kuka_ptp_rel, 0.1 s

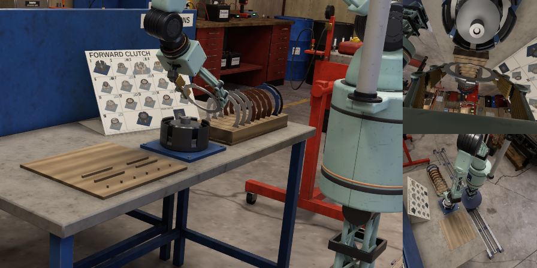R joints -38 47 122 -45 51 -11, 530 157 150, 0 -70 -72, 100 0 0, 138. Torso joints 241. Camera -522 1673 535, 55 -79 -27, -81 -59 8

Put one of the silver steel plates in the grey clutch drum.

PTP_REL {A1 -1.52, A2 2.23, A3 -2.19, A4 0.57, A5 4.25, A6 0.90}
GRIP(130.0)
